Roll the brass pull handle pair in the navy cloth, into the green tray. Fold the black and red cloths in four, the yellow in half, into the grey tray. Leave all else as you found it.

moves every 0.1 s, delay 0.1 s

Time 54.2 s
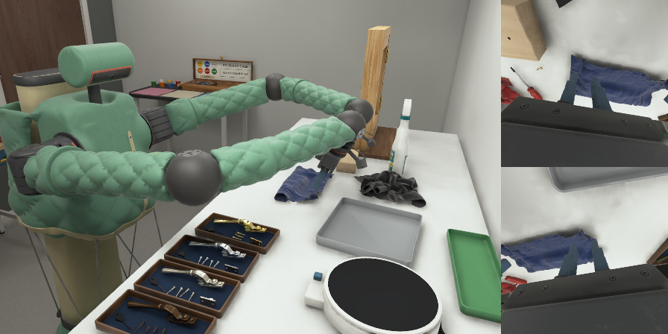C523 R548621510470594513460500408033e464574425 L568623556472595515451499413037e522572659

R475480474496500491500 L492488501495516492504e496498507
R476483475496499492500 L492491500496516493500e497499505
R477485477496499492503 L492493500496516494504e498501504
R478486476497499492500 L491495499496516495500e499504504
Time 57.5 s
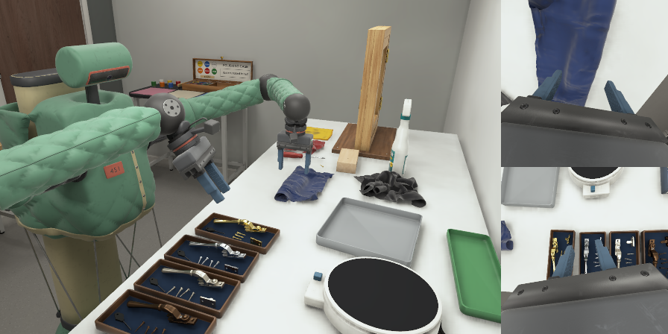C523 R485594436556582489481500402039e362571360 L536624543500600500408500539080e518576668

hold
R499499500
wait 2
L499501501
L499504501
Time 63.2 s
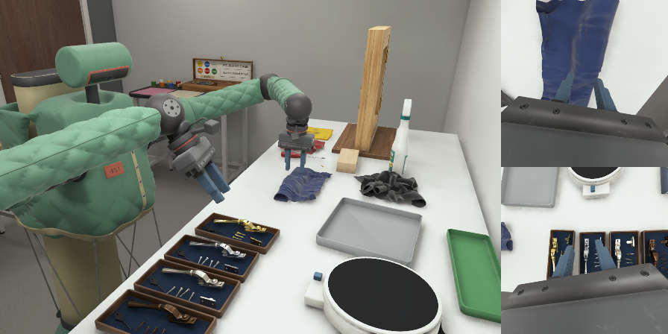C523 R485594436556582489481500402039e362571360 L537623542500600500408500540034e518575666

hold
hold
hold
L497499501 B501500500
L496499502 B503500500
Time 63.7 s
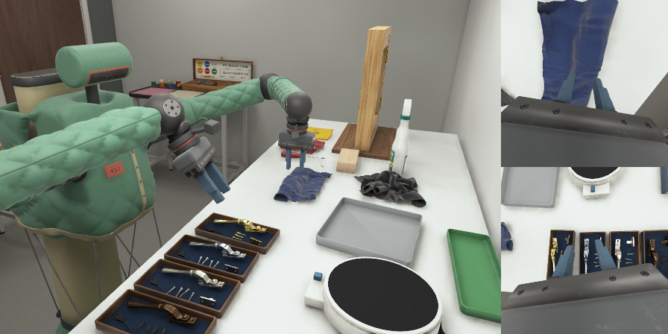C523 R485594436556582489481500402039e362571360 L537623542500600500408500540034e518575666

L495498502 B505500500
L495499503 B506499500
L493499504 B507499500
L491498505 B509499500
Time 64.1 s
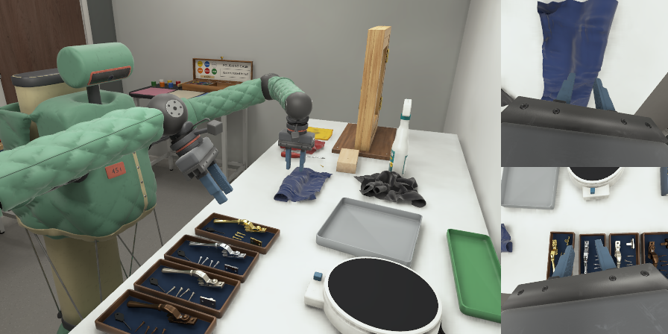C523 R488594435556582489481500402039e364571359 L537623542500600500408500540034e520575666

L489498506 B511500500
L489499506 B512499500
L488499507 B512499500
L487498508 B514499500
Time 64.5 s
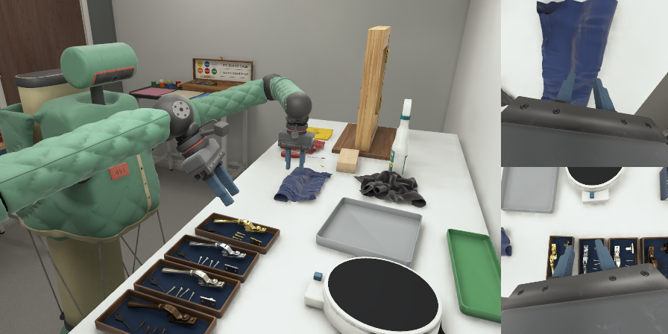C523 R492594433556582489481500402039e368571356 L537623542500600500408500540034e522576667

L485498508 B515499500
L486499508 B516499500
L485499508e496498506 B516499500
L485499509e496499506 B517499500
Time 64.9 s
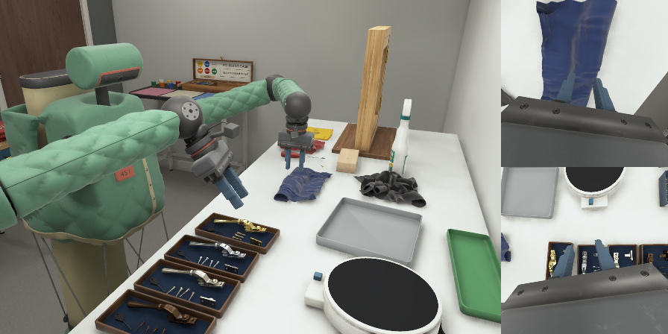C523 R497594429556582489481500402039e374571353 L537623542500600500408500540034e526576667

L484498509 B517499500
L484498509 B517499500
L483498510 B518499500
L484499510 B518499500
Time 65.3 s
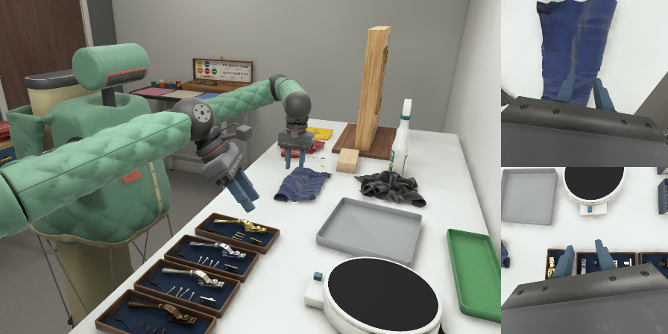C523 R503594426556582489481500402039e380571350 L537623542500600500408500540034e529577667

L485499509 B517499500
L485499508 B516499500
L485498508 B516499500
L486499508 B515499500
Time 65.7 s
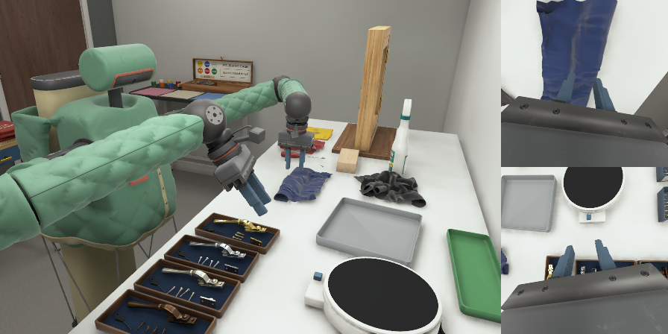C523 R510594422556582489481500402039e386571346 L537623542500600500408500540034e533578667

L487499507 B514499500
L487498507 B513499500
L489498506e497497503 B511499499
L490498506e497497503 B510499500
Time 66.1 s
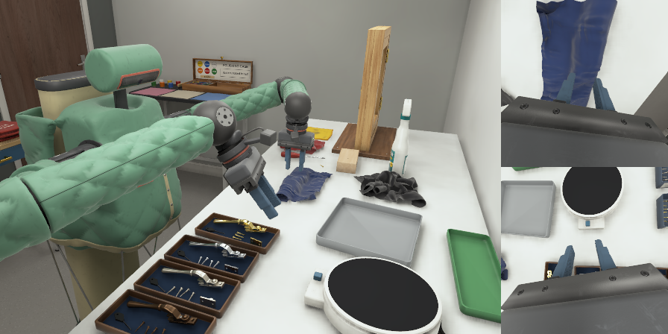C523 R514594419556582489481500402039e390571343 L537623542500600500408500540034e536578667

L491498505e499501501 B509499500
L493499504e500502501 B508499500
L494499503e501502499 B506500500
L496499502e501501499 B504500500
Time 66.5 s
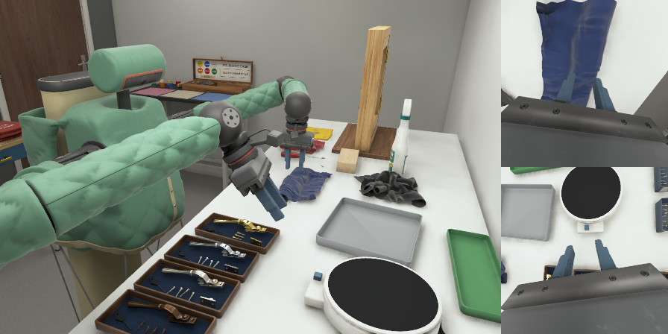C523 R517594418556582489481500402039e393571342 L537623542500600500408500540034e537579667

L496499502 B503500500
hold
hold
hold
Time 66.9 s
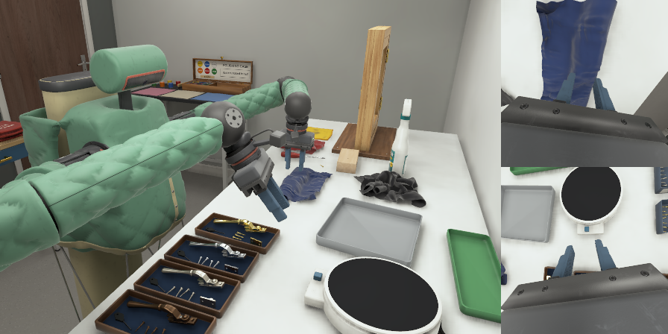C523 R517594417556582489481500402039e394571341 L537623542500600500408500540034e538579667

L499502501500500500514
L499506502500499500535
L499510502
L500514502500499500528
L500516502
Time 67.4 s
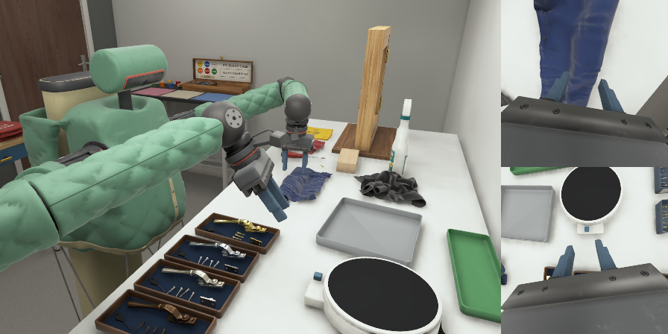C523 R517594417556582489481500402039e394571341 L537626542500600500408500539072e537581668

L499516502
L499516501
L499516500
L499514500
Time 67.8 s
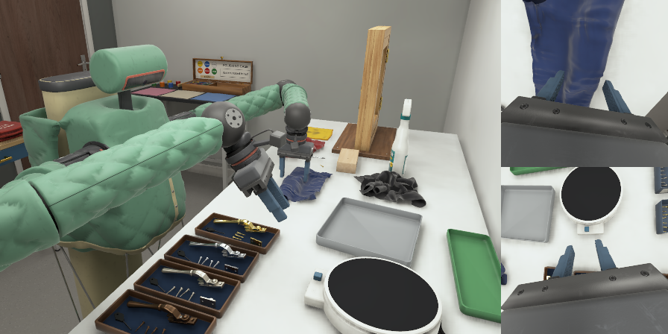C523 R517594417556582489481500402039e394571341 L537634543500600500408499538072e537584669

L499510500
L499504500
L498500500
hold
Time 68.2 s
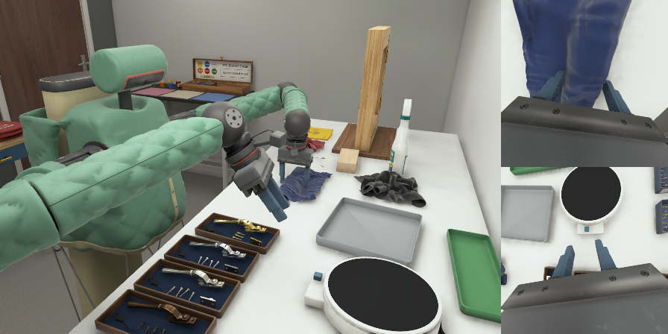C523 R517594417556582489481500402039e394571341 L537637543500600500408499538072e537585669

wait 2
L499499500
L499500500
hold
L499500500500500499493
hold
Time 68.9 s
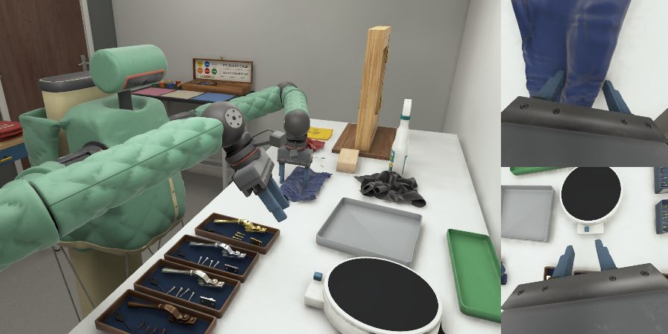C523 R517594417556582489481500402039e394571341 L537638543501600500408500538066e538585669

hold
hold
L499500500500500501494
hold
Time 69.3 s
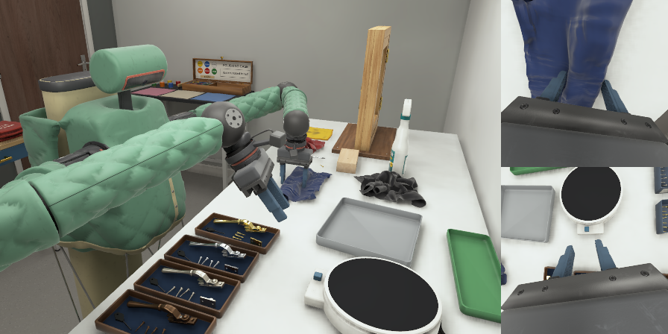C523 R517594417556582489481500402039e394571341 L537638543500600500408500538060e538585669

L499500500500500500494
hold
hold
hold
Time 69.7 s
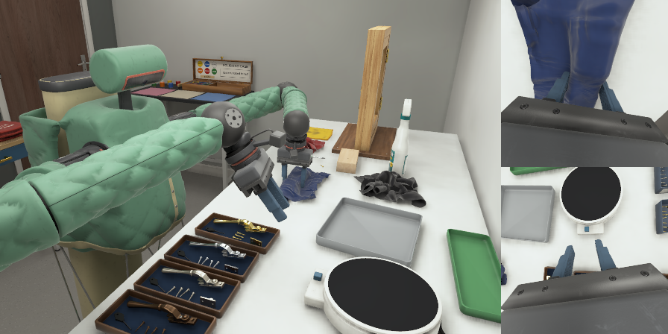C523 R517594417556582489481500402039e394571341 L537638543501600500408501538054e538585669

L499500501500500501492
hold
L499500500500500500490
hold
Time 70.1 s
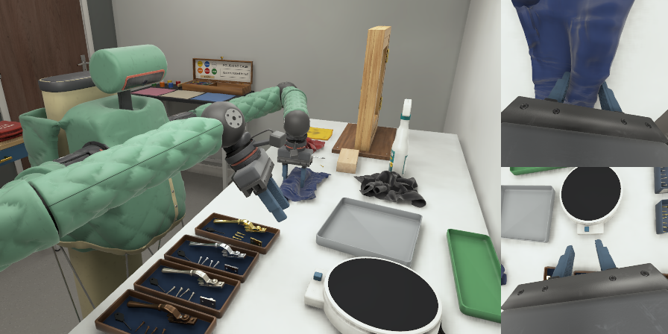C523 R517594417556582489481500402039e394571341 L537638543501600500408501538050e537585669

L498500500500500500490
hold
hold
hold
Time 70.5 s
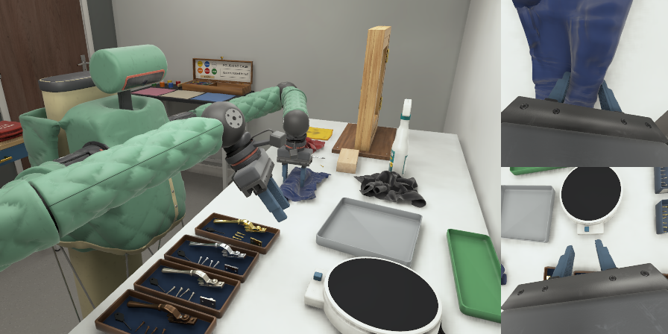C523 R517594417556582489481500402039e394571341 L537638543501600500408501538050e537585669

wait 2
L499499500
L499498500
L499496500
L498496501
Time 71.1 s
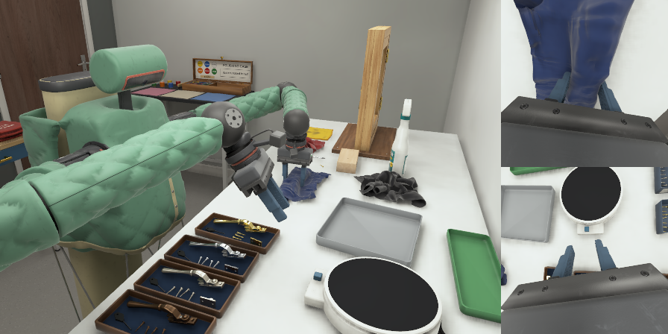C523 R517594417556582489481500402039e394571341 L537637543501600500408501538050e537585669

L498495501
L499494500
L499492500
L499491500
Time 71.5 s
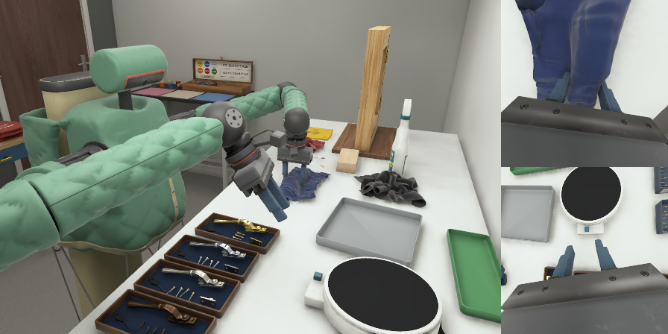C523 R517594417556582489481500402039e394571341 L537635543500600500408500538049e537585669

L499492500500500500500
L499494499
L499494499
hold
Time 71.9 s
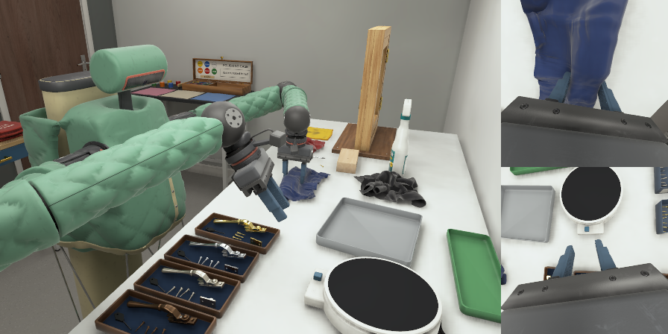C523 R517594417556582489481500402039e394571341 L537634543500600500408500538049e537584669

hold
hold
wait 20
L499490500
L499482499
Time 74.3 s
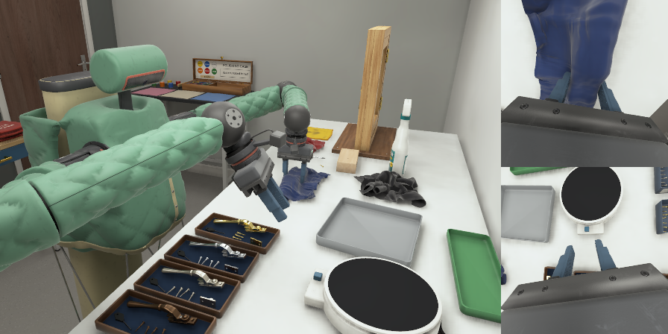C523 R517594417556582489481500402039e394571341 L537634543500600500408500538049e537584669

L499474497
L499470495
L500469489e509484485
L501471483e513482478
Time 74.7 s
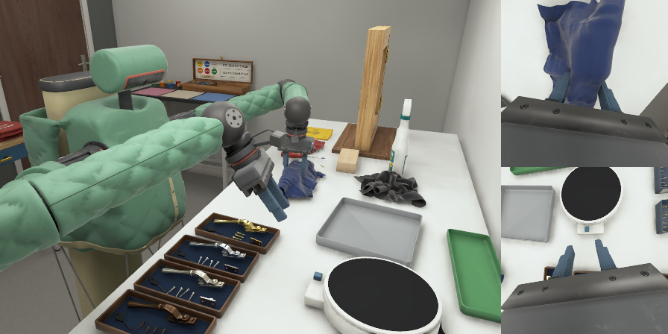C523 R517594418556582489481500402039e394571341 L537624541500600500408500538049e539579666

L502474475e518482471
L504477470e520484467
L505483469e519484465
L506488470500499500500e517486468
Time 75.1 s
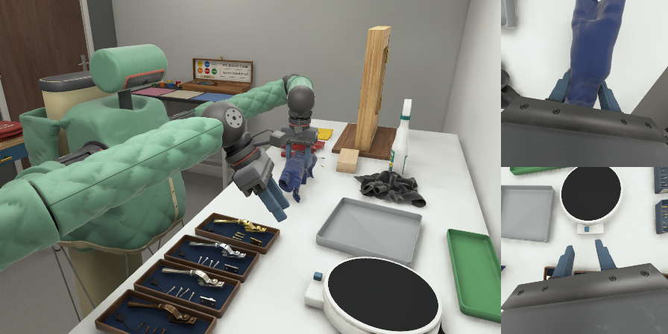C523 R517594417556582489481500402039e394571341 L539615531500600500408500538049e546572654

L507491471
L507493471
L508494470
L509495469
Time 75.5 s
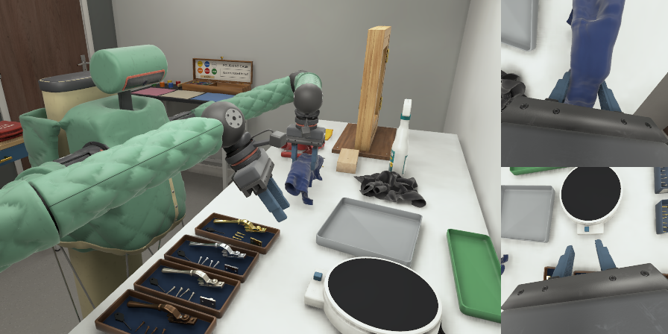C523 R517594417556582489481500402039e394571341 L542612518500600500407500538049e552568642

L510495469
L511495468e513493466
L513496469e512494466
L513496471e511496468
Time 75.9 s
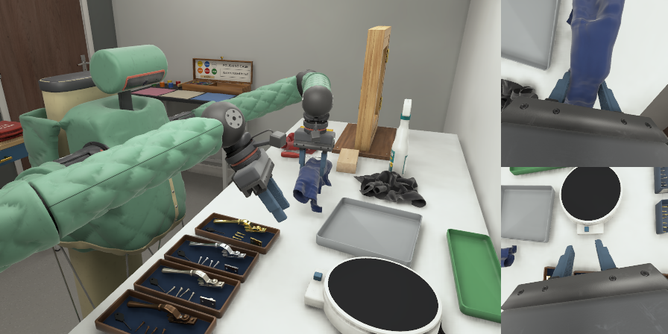C523 R517594417556582489481500402039e394571341 L548612503500600500407500538049e557565629

L514496472e510498469
L516496473e509498469
L517497474500499500500e509500471
L518497476e508501472
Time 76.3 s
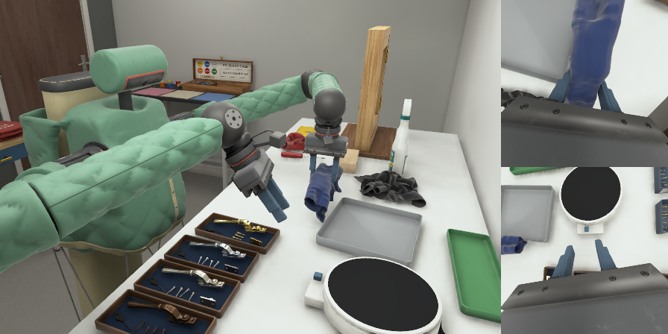C523 R517594417556582489481500402039e394571341 L554611493500600500407500537049e560564617

L519498477e507501473
L520498477e507502473
L521497477e506501473
L521498477
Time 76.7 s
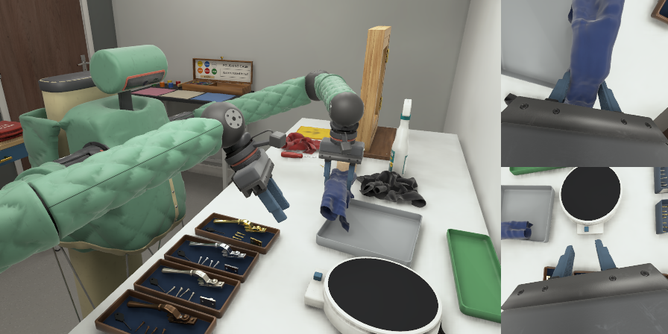C523 R517594417556582489481500402039e394571341 L562611482499600500407499537049e563563607

L522498478500499499500
L523497478
L523497479
L523498479e504503473
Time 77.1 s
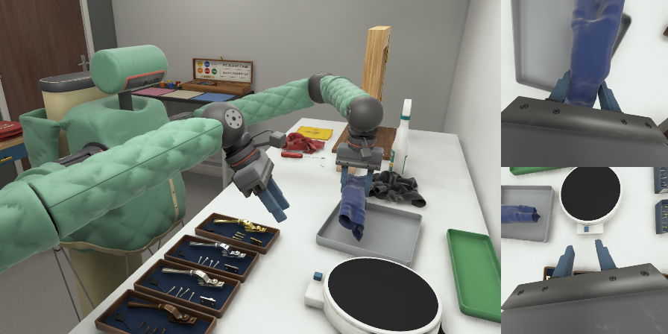C523 R517594417556582489481500402039e394571341 L572612473500600501407500536049e564564597

L523498479499500499500e503502473
L523497480499500498500e503503473
L524498479498500497500e503505473
L525498479498500496500e502503474
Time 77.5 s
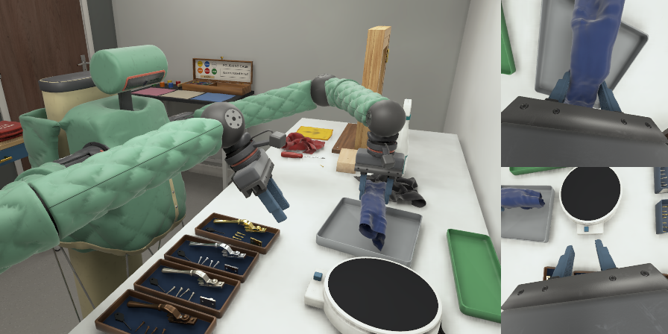C523 R517594417556582489481500402039e394571341 L582612463501600500407501536049e565564588

L525498480498500495500e501502474
L525497481498500495500e501503475
L521498484498500495500e501505478
L515498490498500496500e501504483
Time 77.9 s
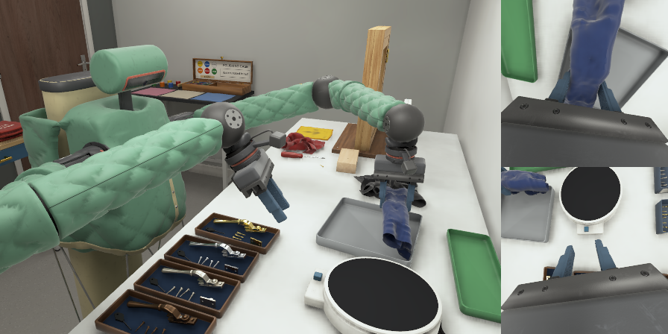C523 R517594417556582489481500402039e394571341 L593613455507600498407507536049e565564580

L507497496
L502496500
hold
hold
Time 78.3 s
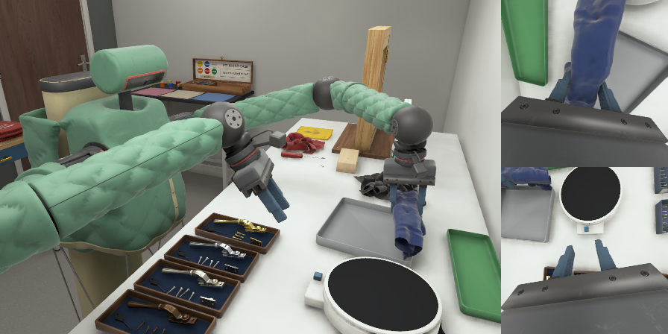C523 R517594417556582489481500402039e394571341 L596613452510599496407510536049e565564579

L499497501
hold
L499497502
hold
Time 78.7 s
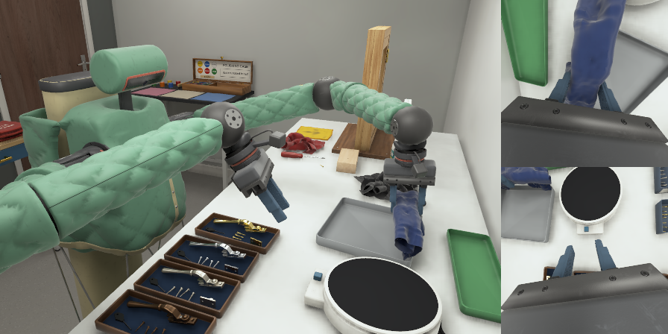C523 R517594417556582489481500402039e394571341 L596613452510599496407510536049e565564579

hold
hold
hold
hold
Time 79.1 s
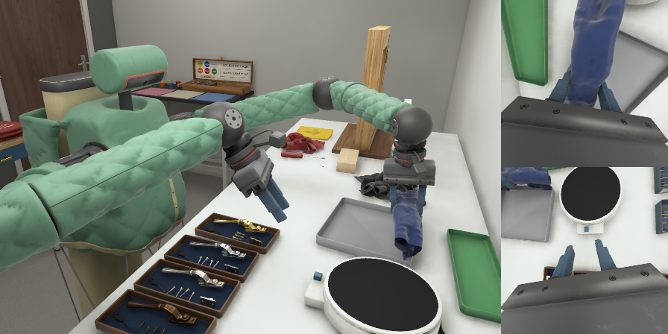C523 R517594417556582489481500402039e394571341 L596613453510599496407510536049e565564579

hold
hold
hold
hold
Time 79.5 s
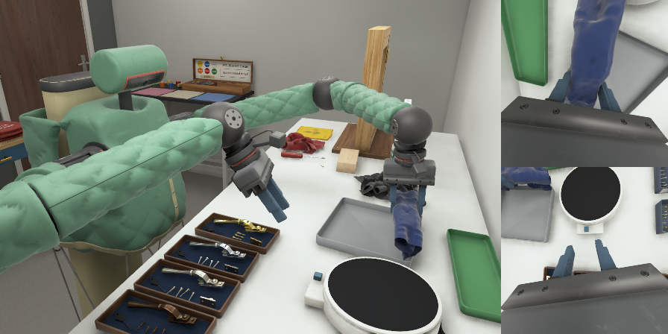C523 R517594417556582489481500402039e394571341 L596613452510599496407510536049e565564579

hold
hold
L502496499
L506496496
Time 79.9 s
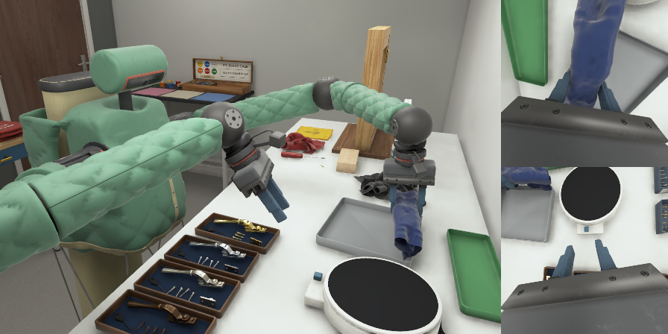C523 R517594417556582489481500402039e394571341 L596613452510599496407510536049e565564579

L509497491
L511498489
L512498488
L511498488
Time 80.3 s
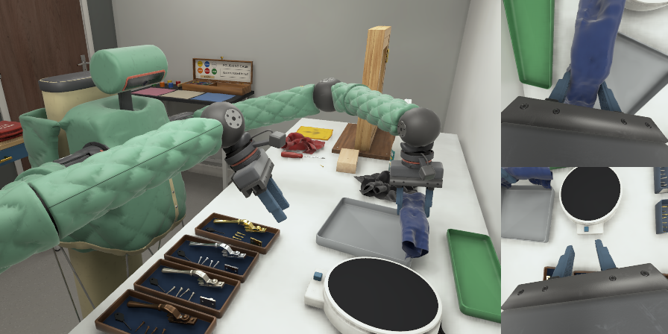C523 R517594417556582489481500402039e394571341 L601613448510599496407510536049e566565573

L511499489
L510499489e499504477
L509501490e499505477
L508502490e499507478
